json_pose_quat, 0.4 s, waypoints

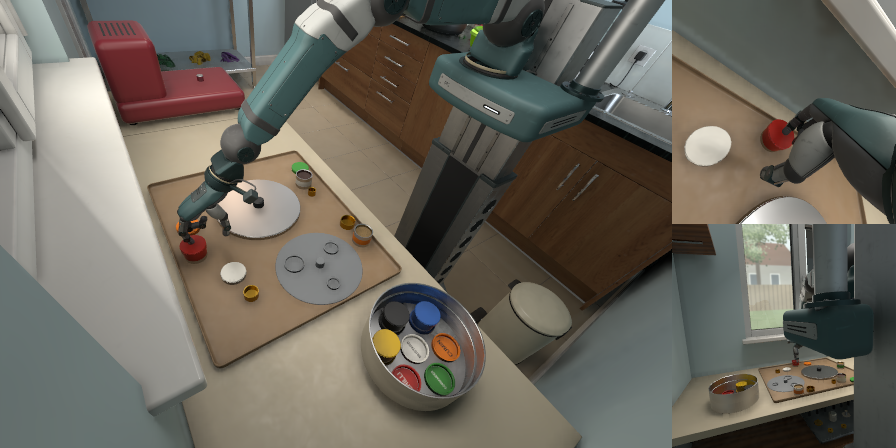R 740 -78 64, -7 5 -100, 98 -19 -8, 41, tips 15 8 124, 14 84 125, 6 43 74. Base. Camera 815 434 626, -46 -53 -71, -83 54 14
{"arm": {"position": [0.740, -0.078, 0.064], "rotation": [0.042, -0.771, -0.635, 0.012], "gripper": 0.041, "thumb": [0.015, 0.008, 0.124], "index": [0.014, 0.084, 0.125], "middle": [0.006, 0.043, 0.074]}, "base": [0.000, 0.000, 0.000]}

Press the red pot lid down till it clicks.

{"arm": {"position": [0.738, -0.078, 0.047], "rotation": [0.050, -0.771, -0.635, 0.018], "gripper": 0.042, "index": [0.016, 0.087, 0.126]}, "base": [0.000, 0.000, 0.001]}
